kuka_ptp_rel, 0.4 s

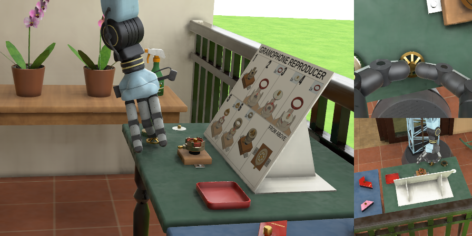R joints 33 39 13 135 43 -17 48, 547 -211 33, 28 -19 -94, -45 -89 5, 6, tips 0 -16 158, 30 114 166, 0 13 160, -30 118 163. Torso joints 480. Camera -1 -1462 453, 42 87 -26, 90 -42 5

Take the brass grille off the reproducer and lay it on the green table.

PTP_REL {A1 0.74, A2 1.80, A3 0.87, A4 -0.27, A5 -1.09, A6 -1.63, A7 0.86}
GRIP(0.0)
